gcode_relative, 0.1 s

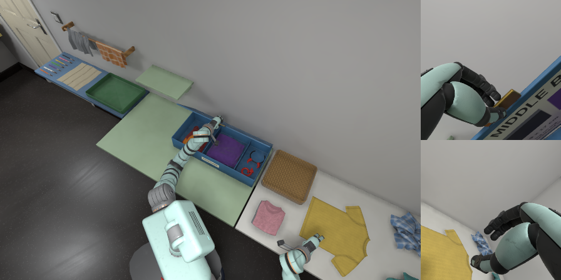R 547 -237 312, 50 0 -87, 87 1 50, 35, tips 12 16 105, 18 63 106, 3 63 105. L 510 487 358, 51 30 -80, -70 -40 -59, 10, tips 13 -27 105, 18 -50 105, 4 -51 105. Base. Camera 60 -181 1385, 28 48 -83, 87 -49 1

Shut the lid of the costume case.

T1 G91 G1 X0.0 Y0.0 Z0.0 A0.0 B0.0 C0.0 S35.2
T2 G91 G1 X-6.5 Y-3.6 Z-6.0 A0.4 B-1.4 C-0.1 S8.4
